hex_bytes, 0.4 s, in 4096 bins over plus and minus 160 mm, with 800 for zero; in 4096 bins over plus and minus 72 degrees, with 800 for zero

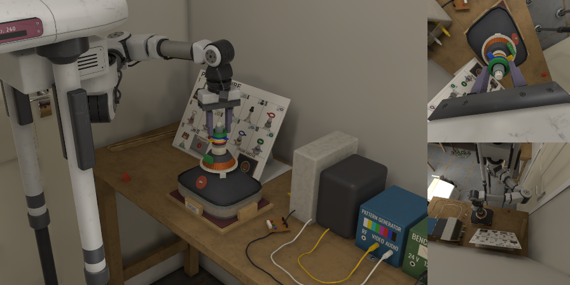R 14 628 1355, 0 100 0, -93 0 -36, 43. Base. Camera 1635, 0 44 90, 100 0 0

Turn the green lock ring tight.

7FC803804806809D1AA5E800800800
